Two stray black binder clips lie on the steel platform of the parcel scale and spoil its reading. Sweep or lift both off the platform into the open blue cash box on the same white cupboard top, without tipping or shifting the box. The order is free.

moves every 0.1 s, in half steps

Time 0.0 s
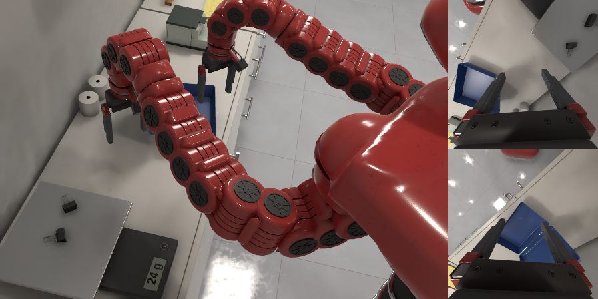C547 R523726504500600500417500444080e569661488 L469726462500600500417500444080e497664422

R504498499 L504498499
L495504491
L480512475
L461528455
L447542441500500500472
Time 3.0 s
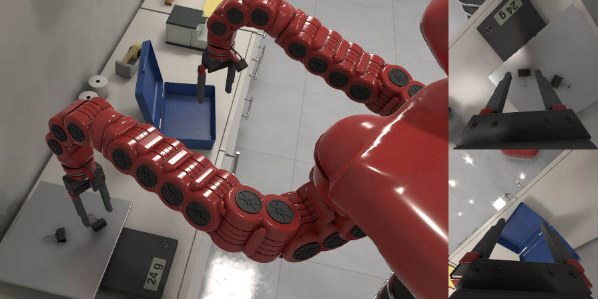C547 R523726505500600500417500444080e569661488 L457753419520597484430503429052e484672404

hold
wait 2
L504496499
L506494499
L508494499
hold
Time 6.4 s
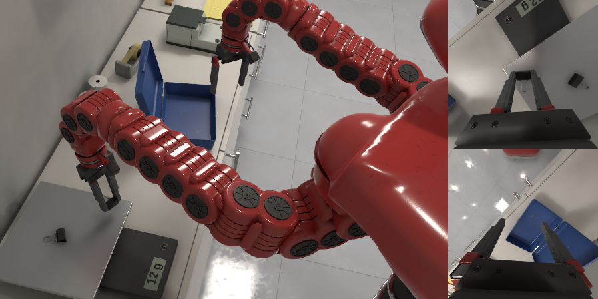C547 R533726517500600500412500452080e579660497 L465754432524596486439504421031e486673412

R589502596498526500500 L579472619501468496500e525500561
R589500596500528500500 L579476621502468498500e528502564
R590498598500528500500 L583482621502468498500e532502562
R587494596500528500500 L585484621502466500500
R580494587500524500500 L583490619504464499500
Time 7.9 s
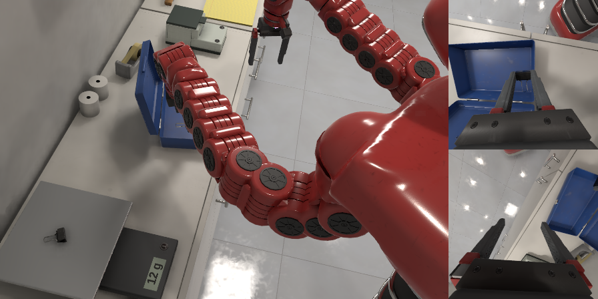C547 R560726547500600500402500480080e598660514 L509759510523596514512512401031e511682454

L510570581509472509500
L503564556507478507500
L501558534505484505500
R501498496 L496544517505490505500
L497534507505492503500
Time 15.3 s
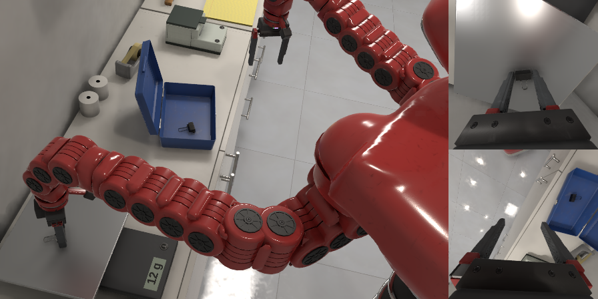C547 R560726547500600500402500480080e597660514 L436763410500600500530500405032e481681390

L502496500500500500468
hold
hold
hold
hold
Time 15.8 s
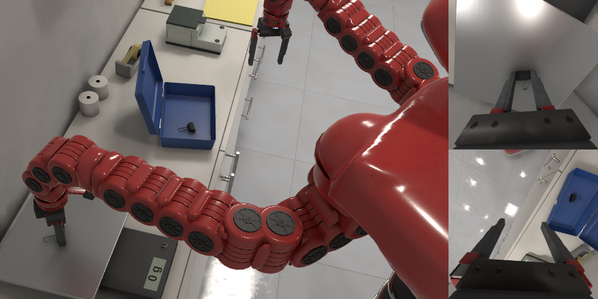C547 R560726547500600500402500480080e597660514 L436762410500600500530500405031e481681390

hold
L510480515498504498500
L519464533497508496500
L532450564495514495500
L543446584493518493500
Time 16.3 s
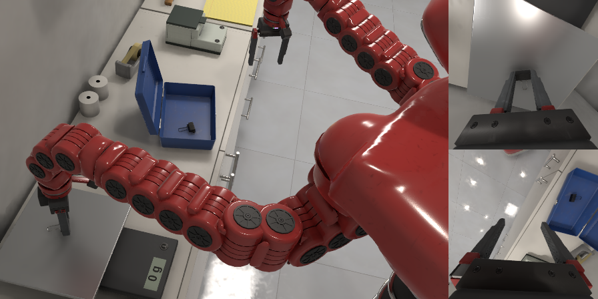C547 R560726547500600500402500480080e597660514 L439757416501600498525498403031e482679394

L558448600492522489500
L567450605492526489500
L573452608494528489500
L577452608497528490500
L581454607499530492500
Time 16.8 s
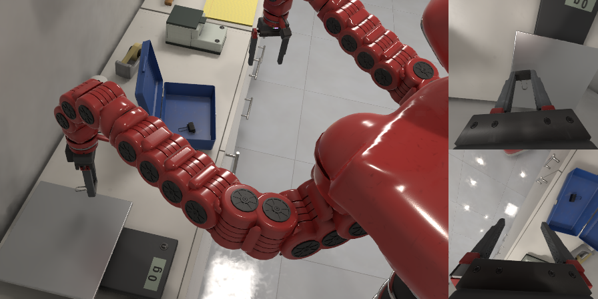C547 R560726547500600500402500480080e597660514 L451748436506600493508492401031e486674410

Re494498501 L585456604499530492500e532468578
L586460602501530494500e534460580
L588460602501532494500
L588464602503532495500
L590468602505534495500
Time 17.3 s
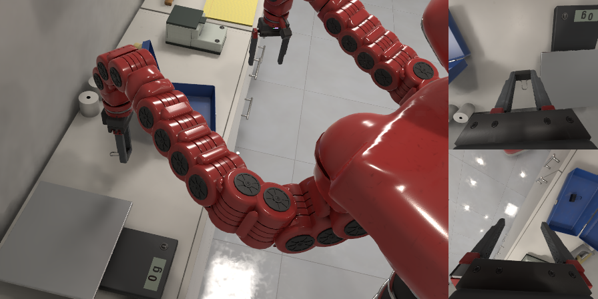C547 R560726547500600500402500480080e597661514 L471739460509599491483493402031e494668425

L591474603508534497500
L589478606508536499500
L587486608510536500500
L585494608510536502500
L582502611513538504500
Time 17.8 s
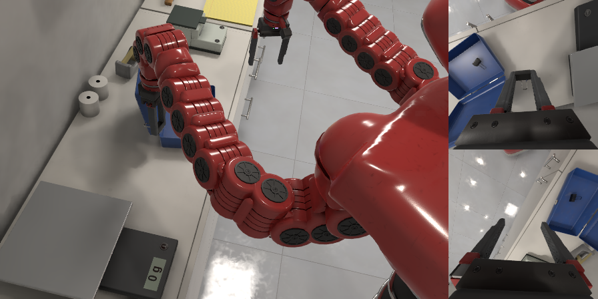C547 R560726547500600500402500480080e597661514 L489736482507600495458499409031e504667439

L578510614515540508500
L570522617518540509500
L562534616518540511500
Re496498501 L550546618518540513500e552532575
L542556617519540515500e551544571
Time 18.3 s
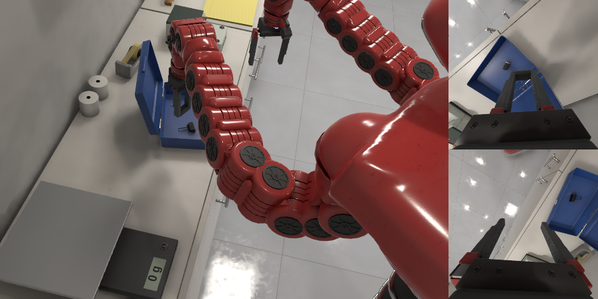C547 R560726547500600500402500480080e598661514 L502743507501600505434504425031e516670454

L529570613519538515500
L518580606519536517500e543566566
Re498494500 L507590598519536519500e540568563
L499596589519534519500
L494592570517528518500
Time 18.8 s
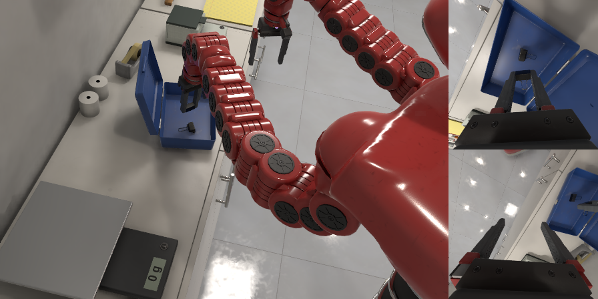C547 R560726547500600500402500480080e598661514 L506759526495599516417504444031e525682469

L492582552515522516500
L493568531510516515500
L493554517508514511500
L493542507505510509500
L494532501505506505500
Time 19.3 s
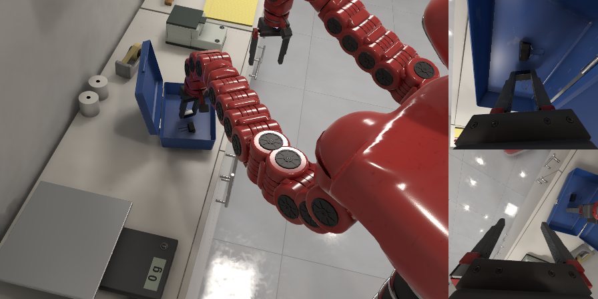C547 R560726547500600500402500480080e598661514 L505774534489597523410501456031e530694473

L498518498
hold
hold
hold
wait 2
L501496494
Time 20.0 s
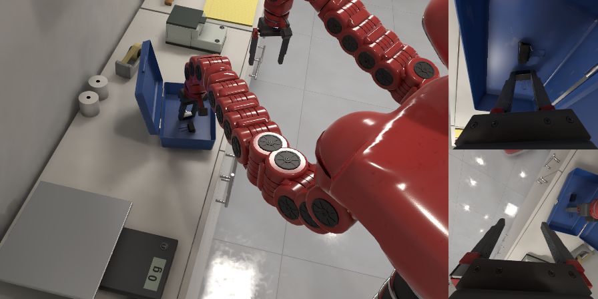C547 R560726547500600500402500480080e598661514 L505777535488596525410500457031e530696472

L500496490
L498496490
hold
hold
hold
L504496497500502500515
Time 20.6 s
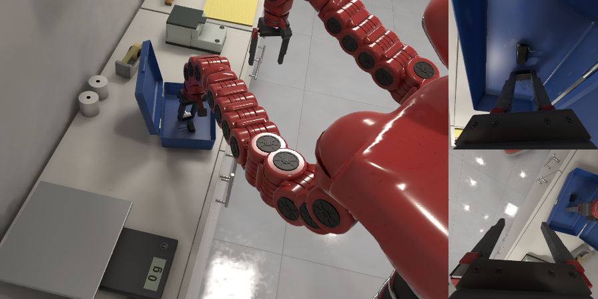C547 R560726547500600500402500480080e598661514 L504777534488596525410500457031e529695472

L503496495
hold
hold
L503492495
L503472495
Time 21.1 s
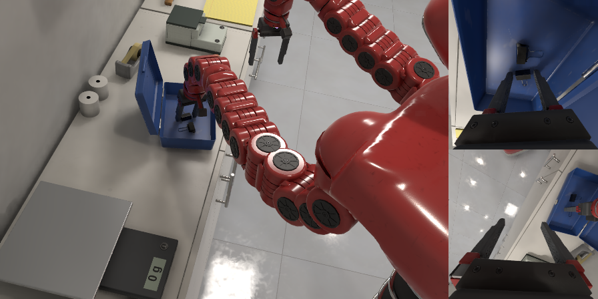C547 R560726547500600500402500480080e598661514 L504776534488596525410500457046e529695472

L503446495
L505416491
Re494494501 L508396487500498500534e489418483
L509380482
L509376482500500500500
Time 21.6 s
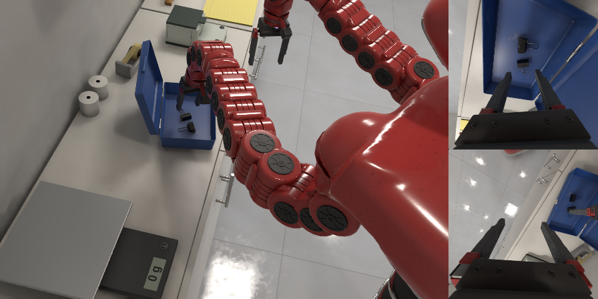C547 R560726547500600500402500480080e598660514 L505763533488596525410500457051e527681468

Re494494501 L508384485e495462481
L506402489e494488489
L503436493
L502468498
hold
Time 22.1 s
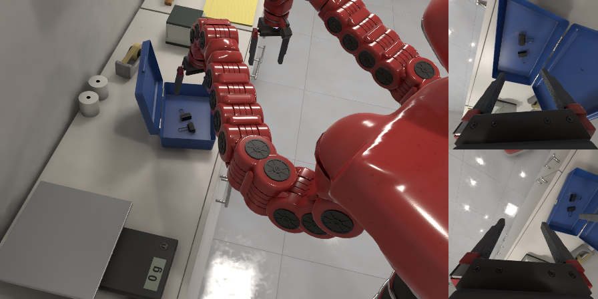C547 R560726547500600500402500480080e598660514 L506743530488596525410499457080e526676465

L502494500
hold
hold
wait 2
L502498500
hold
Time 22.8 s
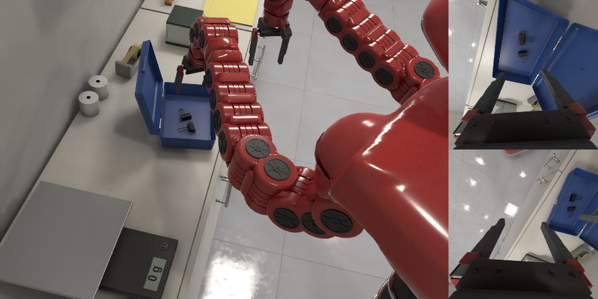C547 R560726547500600500402500480080e598660514 L506743531488596525410500457080e526676465

hold
hold
L500498498
hold
hold
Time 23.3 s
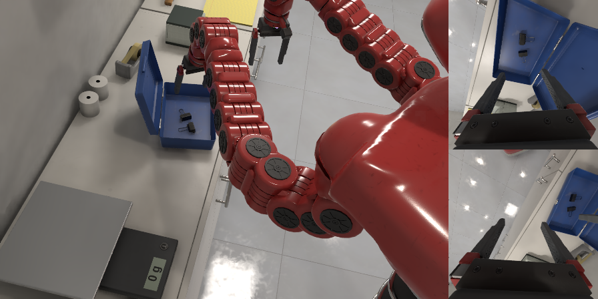C547 R560726547500600500402500480080e598660514 L506743531488596525410500457080e527676465

hold
hold
hold
hold
hold
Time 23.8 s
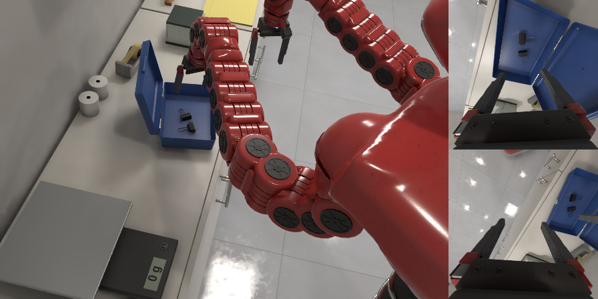C547 R560726547500600500402500480080e598660514 L506743531488596525410500457080e527676465

done
